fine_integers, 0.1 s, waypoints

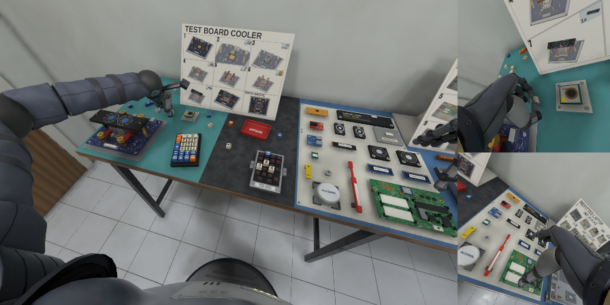R 401 -370 1038, 1 0 -100, 99 -17 0, 96, tips 15 -12 123, 21 106 124, 4 106 125, -13 107 122, -28 104 102. L 665 343 861, 0 0 -100, -93 -37 0, 4, tips 18 -32 106, 19 -60 108, 6 -44 70, -10 -40 62, -21 -39 56. Base. Camera 125 12 1334, 61 10 -78, 16 -99 0
40059,-36964,103753,24027,20187,58,9600,1494,-1203,12306,2111,10565,12424,395,10633,12532,-1254,10668,12163,-2815,10436,10223,66524,34264,86054,25955,-17675,52,441,1839,-3235,10584,1851,-6000,10801,643,-4352,6987,-975,-3974,6177,-2083,-3936,5585,0,0,0

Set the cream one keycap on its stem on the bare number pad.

40115,-36904,103795,23958,20272,38,9600,1492,-1200,12307,2112,10562,12425,393,10631,12533,-1256,10665,12164,-2816,10434,10224,63234,29056,90865,25957,-17679,51,0,1737,-3346,10465,1851,-5500,10601,644,-4355,6500,-975,-3974,5877,-2114,-4043,5275,0,0,0
